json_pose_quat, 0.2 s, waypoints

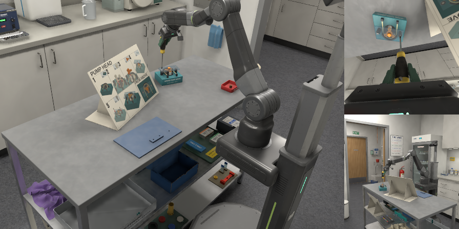R 785 -90 244, 52 -3 -85, 4 100 -1, 33. Base. Camera -496 1096 901, 59 -60 -54, -68 -73 6
{"arm": {"position": [0.785, -0.090, 0.244], "rotation": [0.271, 0.020, 0.962, -0.011], "gripper": 0.033}, "base": [0.000, 0.000, 0.000]}

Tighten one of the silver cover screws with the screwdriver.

{"arm": {"position": [0.786, -0.089, 0.241], "rotation": [0.268, 0.121, 0.955, -0.035], "gripper": 0.023}}
